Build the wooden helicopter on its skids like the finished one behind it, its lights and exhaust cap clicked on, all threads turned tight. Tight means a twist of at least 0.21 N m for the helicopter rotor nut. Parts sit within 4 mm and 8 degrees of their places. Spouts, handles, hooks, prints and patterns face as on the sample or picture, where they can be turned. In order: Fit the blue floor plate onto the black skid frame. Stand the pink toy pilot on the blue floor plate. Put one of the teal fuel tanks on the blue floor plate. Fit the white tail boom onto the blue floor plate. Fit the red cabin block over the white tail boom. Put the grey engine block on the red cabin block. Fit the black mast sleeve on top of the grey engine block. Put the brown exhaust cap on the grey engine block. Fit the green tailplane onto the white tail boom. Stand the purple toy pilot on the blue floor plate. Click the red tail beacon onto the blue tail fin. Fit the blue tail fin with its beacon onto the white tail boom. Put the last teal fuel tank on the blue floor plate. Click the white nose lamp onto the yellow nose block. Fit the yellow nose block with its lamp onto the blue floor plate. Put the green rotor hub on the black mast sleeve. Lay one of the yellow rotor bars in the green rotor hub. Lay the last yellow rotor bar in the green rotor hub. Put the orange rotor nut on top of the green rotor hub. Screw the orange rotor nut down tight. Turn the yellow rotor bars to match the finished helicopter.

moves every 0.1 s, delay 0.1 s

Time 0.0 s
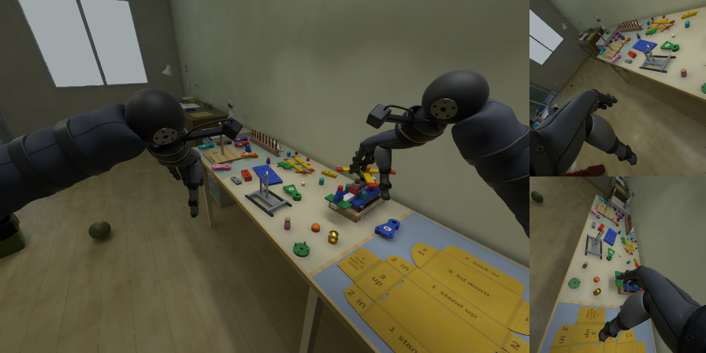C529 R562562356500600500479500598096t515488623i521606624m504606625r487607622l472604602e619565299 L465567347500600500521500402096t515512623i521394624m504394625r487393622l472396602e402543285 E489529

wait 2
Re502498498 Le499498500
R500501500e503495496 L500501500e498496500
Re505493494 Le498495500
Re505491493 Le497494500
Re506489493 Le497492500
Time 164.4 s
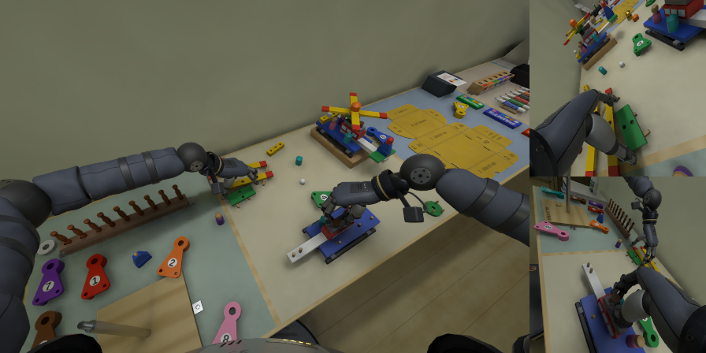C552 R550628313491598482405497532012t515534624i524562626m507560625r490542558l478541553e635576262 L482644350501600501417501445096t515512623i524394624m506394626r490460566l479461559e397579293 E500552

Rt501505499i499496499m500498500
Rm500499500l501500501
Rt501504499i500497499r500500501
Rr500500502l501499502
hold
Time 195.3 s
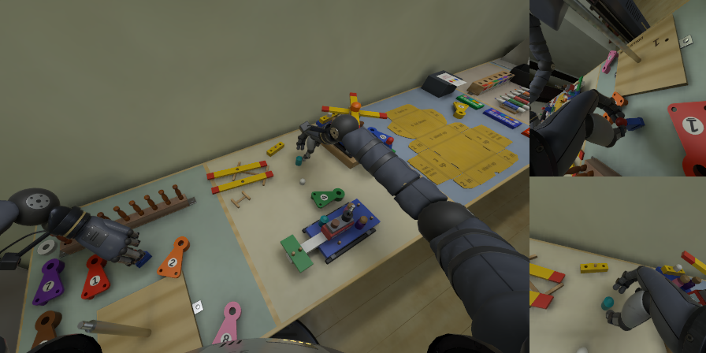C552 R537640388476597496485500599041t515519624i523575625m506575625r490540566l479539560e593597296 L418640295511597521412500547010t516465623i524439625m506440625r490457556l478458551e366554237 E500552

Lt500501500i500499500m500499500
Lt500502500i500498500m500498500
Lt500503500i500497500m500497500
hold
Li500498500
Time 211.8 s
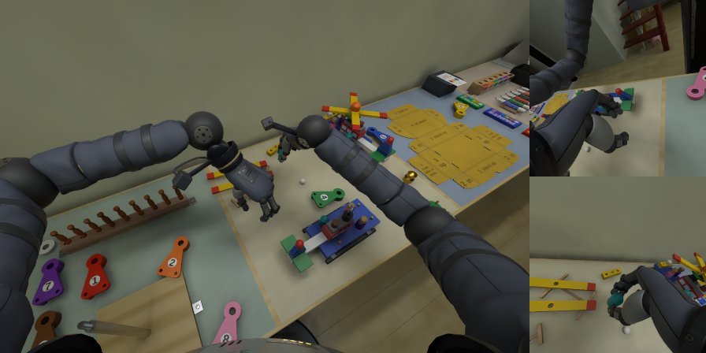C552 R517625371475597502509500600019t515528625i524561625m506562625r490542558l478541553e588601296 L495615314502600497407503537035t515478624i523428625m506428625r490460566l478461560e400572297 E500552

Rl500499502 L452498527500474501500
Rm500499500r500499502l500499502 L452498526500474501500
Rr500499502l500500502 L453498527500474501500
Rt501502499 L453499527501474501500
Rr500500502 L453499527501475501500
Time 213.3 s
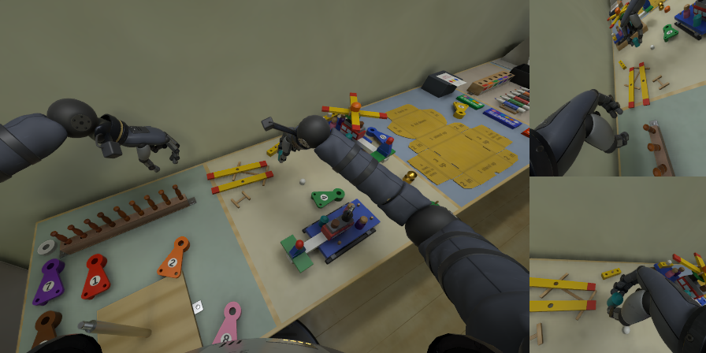C552 R517625371475597502508500600020t516527625i524562626m506562625r490541564l478540558e588601296 L433612348500600500429500429035t515478624i523428625m506428625r490460566l478461560e373562266 E500552

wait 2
Rl501500501
Rr500500501 B498500493
B496500482
B493500468
L502499500 B490500456
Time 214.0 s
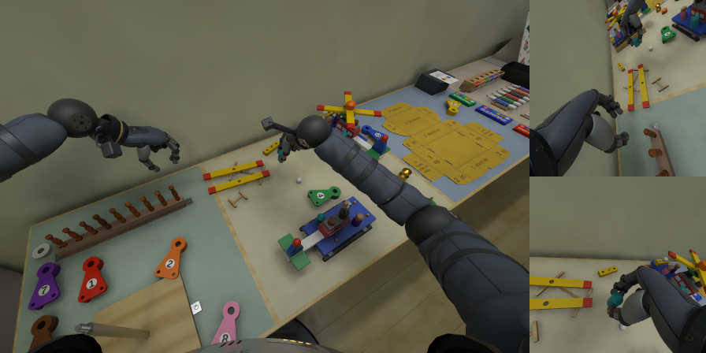C552 R517625371476597502508500600020t516527625i524562626m506562625r490540565l479540559e587601297 L433613348500600500429500429035t515478624i523428625m506428625r490460566l478461560e373562264 E500552

R502500499 B488501446
R502499499 B486501437
L501500500 B484501431
B483501427
L501499499 B482501424
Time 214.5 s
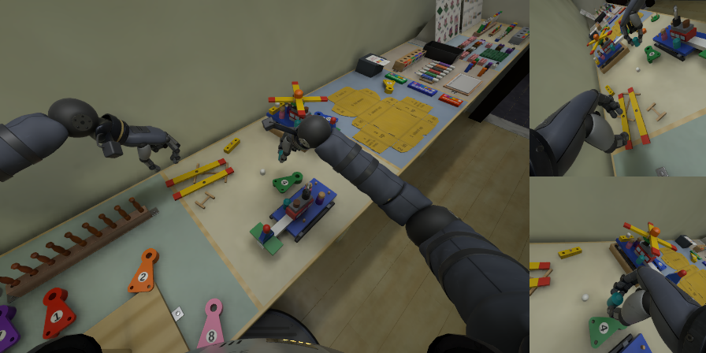C552 R517625371475597502508500600020t516527625i524562626m506562625r490541565l479540559e586601299 L433613349500600500429500429035t515478624i523428625m506428625r490460566l478461560e371562263 E500552

R501500499500501500500 B482501423
B483501425
B484501430
B485501437
B487501445
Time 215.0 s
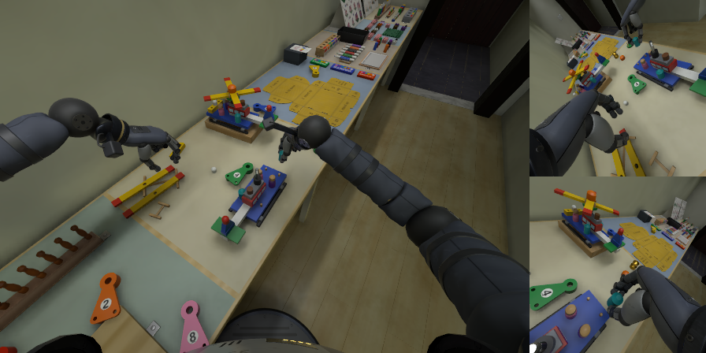C552 R517625371475597502509500600020t516527625i524562626m506562625r490541565l479540559e588601296 L433612349500600500429499429035t515478624i523428625m506428625r490460566l478461560e373562266 E500552

R498499500 L499500499 B490501455
B492501467
L498501500 B495500480
R498501500 B498500492
R498500500500499500500 L498500500
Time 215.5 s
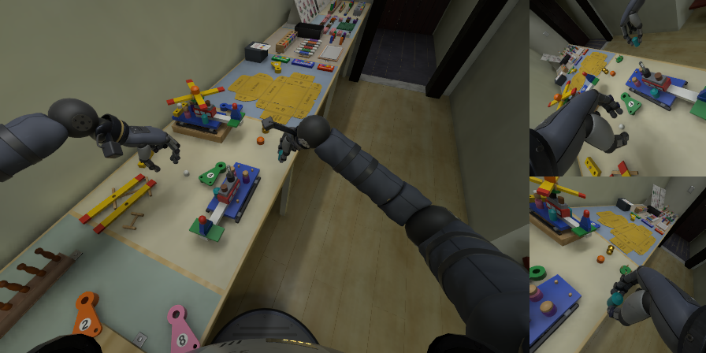C552 R517625371475597502509500600020t516527625i524562626m506562625r490541565l479540559e587601296 L433612348499600500429499429035t515478624i523428625m506428625r490460566l478461560e372562266 E500552

hold
hold
hold
R494500494500502500500 L500506505500496500500
R486502488500505500500 L498514512500492500500
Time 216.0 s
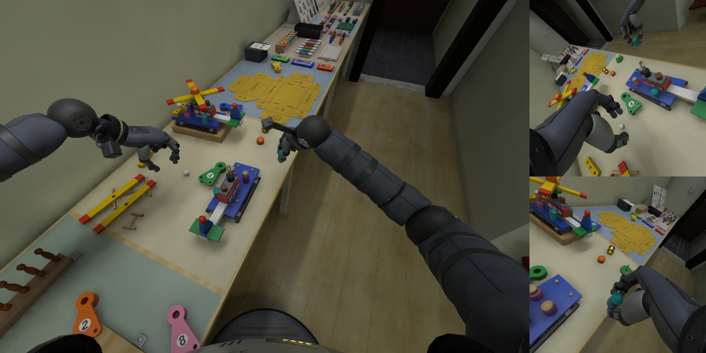C552 R516625370475597502510500600020t516527625i524562626m506562625r490541565l479540559e587601296 L432613349500600500431500428035t515478624i523428625m506428625r490460566l478461560e373562266 E500552

R476504480500508500500 L496523520500487500500
R469504473500510500500 L495531527500482500500
R464505467500512500500 L496536531500479500500
R462505465500514500500 L496538533501478500500
R460506465500514499500e459511498 L495538532501478500500
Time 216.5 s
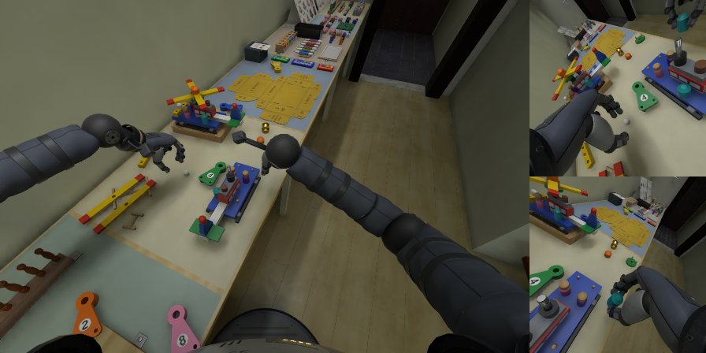C552 R501627357476597507527500596020t516527625i524562626m506562625r490541565l479540559e577607295 L430628362500600499454499411035t515478624i523428625m506428625r490460566l478461560e377567272 E500552

R461507465500514499500e458509496 L495535529501481500500
R465512468500513500500e461510492 L497527519501487501500
R470516473500511500500 L499519509501494501500
R480517482499507500500 L500511502501498500500
R490515491 L500504501
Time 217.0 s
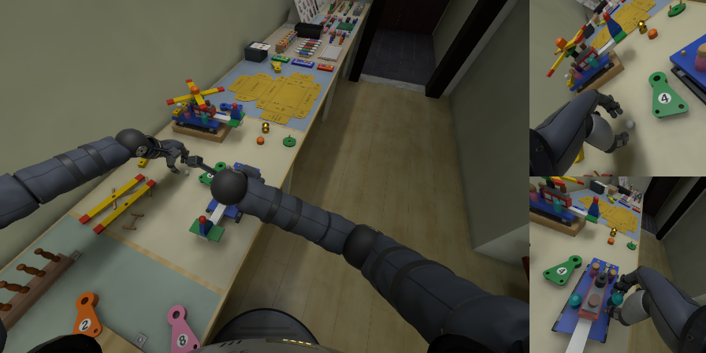C552 R483634340478597512549500587020t516527625i524562626m506562625r490541565l479540559e554614290 L429643372500600500477500403035t515478624i523428625m506428625r490460566l478461560e385576281 E500552

R497509496500501500500
R500504499
R500501500
hold
hold
hold
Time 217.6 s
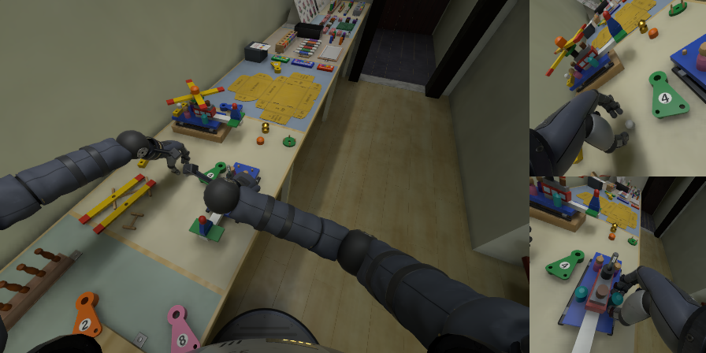C552 R482637339479597513550500587020t516527625i524562626m506562625r490541565l479540559e553615288 L429644373500600500477500403035t515478624i523428625m506428625r490460566l478461560e385576281 E500552

hold
R500501501498500498500e499496505 L502504499
R500503502497500497500e498492509 L504509499500499500500
R500505501498500498500 L504515499
R501506500499500499500e502496505 L503517499
R501506500 L501513499
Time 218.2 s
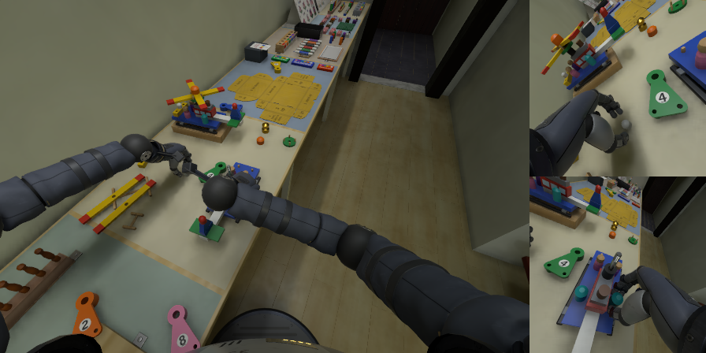C552 R482639339481598510550501587020t516527625i524562626m506562625r490541565l479540559e553612291 L430648372500600500478500402035t515478624i523428625m506428625r490460566l478461560e386579281 E500552

R500506500 L500509500t500497500i500503500m500503500
R500507500 Lt500489500i500511500m500511500
R500506500 L501501500m500511500
Lt501491498i500504499m500504499l501500499
Lt500500501i500502500m500502500l501500500
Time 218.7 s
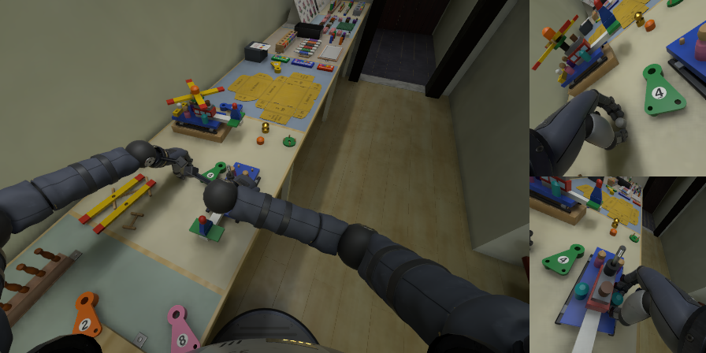C552 R482642339482598510550501587020t516527625i524562626m506562625r490541565l479540559e554613291 L430652372500600500478500402016t515469624i523437625m506438625r490460566l478461560e387580281 E500552

Lt500499500i500502500m500502500
R500500500 Lt502483494i499511497m499510496r500500498l500499498
Lt505465484i497519493m499518492r500500497l500500497
Lt505464481i497519492m499518491l501500497
Rt500501500 L500498500t504469485i497518493m499516493r500500497l501499497
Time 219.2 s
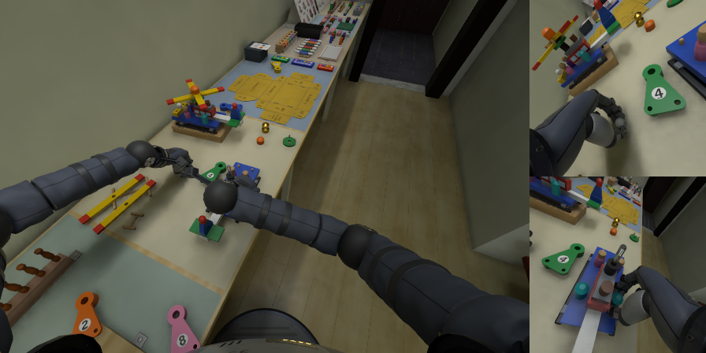C552 R482642339482598510550501586020t516527625i524562626m506562625r490541565l479540559e554613291 L430651372500600500478500402010t516465623i523440625m506440624r490460563l479461557e387580281 E500552

Ri500500499m500499500 L499491500t503472487i498517494m499515493r500500497l501499498
Rt500499500i500501500m500501500 L497483501499499500500t502476490i498514495m499513494l500500498
Rt500498500i500503500m500503500 L489473505499495500500t501482493i498511496m501510495r500499497l500500498e494485500
Rt500496500i500504501m500504500 L479467509500491501500t500488496i498507497m501507497l500500498
Rt500495500i500505500m500506500 L472468511500489501500t500493498i498505498m501505498r500499497l500499498
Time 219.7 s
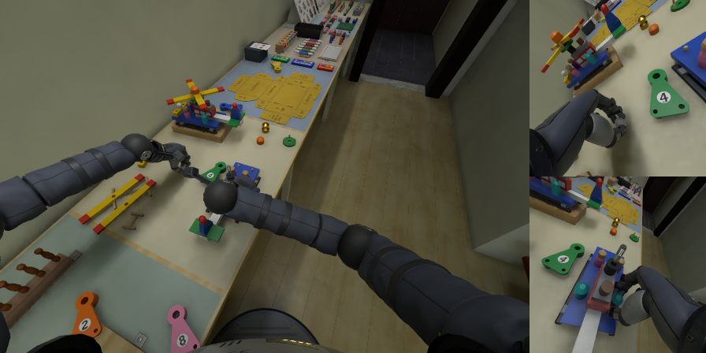C552 R482642339482598510550501586023t515526625i524564626m506564625r490541565l479540559e554613291 L427642374500600500483500401009t516465623i524440625m506440625r490460559l479460554e385575281 E500552

Ri500508500m500507500r500500501 L469474513500487500500t499495499i499504499m500504499l500499498
Rt500499500i500506500m500505500l500500501 L462484517500484500500t499496499i499503499m500503499r500499498
R501499500i500503500 L456496519499481500500t500494498i499504499l500499499
R501492500 L453502520500480500500t501493498m500504498r500499499l500499499
R501484500t500498500i500502500m500502500 L453505520500480501500t501492498r500499499
